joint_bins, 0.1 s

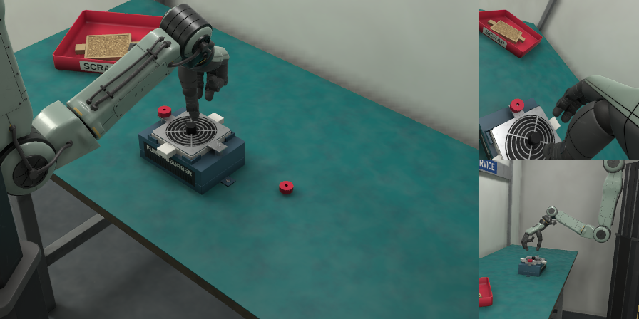R joints 38 -2 115 21 -82 -33, 482 -202 148, 1 0 -100, 100 -3 1, 48, tips 19 23 149, 31 89 150, 8 90 150, -13 48 80. Torso joints 834. Base. Camera -693 -530 992, 76 16 -63, 21 -98 1

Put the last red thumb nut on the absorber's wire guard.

141 135 118 139 122 107 107 128 128 128 128 128 128 128 128 128 128 128 128 128 128 128 128
